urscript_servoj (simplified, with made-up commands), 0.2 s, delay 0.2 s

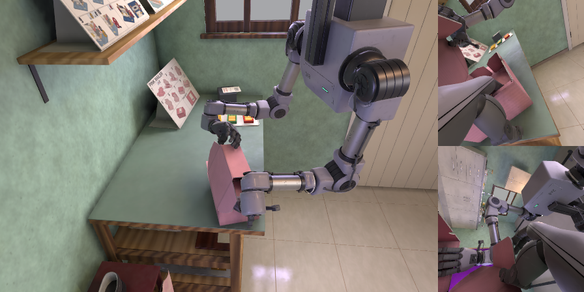R joints 3 13 100 116 -100 -132, 374 -66 1005, 28 94 -20, -78 34 53, 40, tips 17 23 124, 23 79 125, 5 77 125, -14 79 122, -35 79 109. L joints -4 -6 106 32 -101 -85, 348 131 817, 1 -2 -100, 1 100 -2, 44, tips 15 -17 124, 23 -76 125, 5 -76 125, -13 -77 122, -34 -77 109. Torso joints 532. Base. Camera 553 811 1653, -13 -80 -58, -98 19 -4
right: servoj([0.0557, 0.2334, 1.7402, 2.0177, -1.7414, -2.3090])
right: rq_move(150)
right: set_thumb([0.017, 0.023, 0.124])
right: set_index([0.023, 0.079, 0.125])
right: set_middle([0.005, 0.077, 0.125])
right: set_ring([-0.014, 0.079, 0.122])
right: set_little([-0.035, 0.079, 0.109])
left: servoj([-0.0653, -0.1125, 1.8539, 0.5632, -1.7635, -1.4750])
left: rq_move(139)
left: set_thumb([0.015, -0.017, 0.124])
left: set_index([0.023, -0.076, 0.125])
left: set_middle([0.005, -0.076, 0.125])
left: set_ring([-0.013, -0.077, 0.122])
left: set_little([-0.034, -0.077, 0.109])
set_torso([0.532])
set_base([0.000, 0.000, 0.0000])

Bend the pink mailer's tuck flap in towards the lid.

right: servoj([0.0736, 0.2172, 1.6990, 1.9847, -1.7772, -2.3535])
right: rq_move(114)
right: set_thumb([0.014, 0.011, 0.124])
right: set_middle([0.005, 0.079, 0.125])
right: set_ring([-0.014, 0.080, 0.122])
right: set_little([-0.035, 0.081, 0.109])
left: servoj([-0.0697, -0.1211, 1.8297, 0.5158, -1.7458, -1.4939])
left: rq_move(143)
left: set_index([0.022, -0.071, 0.125])
left: set_middle([0.005, -0.078, 0.127])
left: set_ring([-0.014, -0.076, 0.122])
set_torso([0.531])
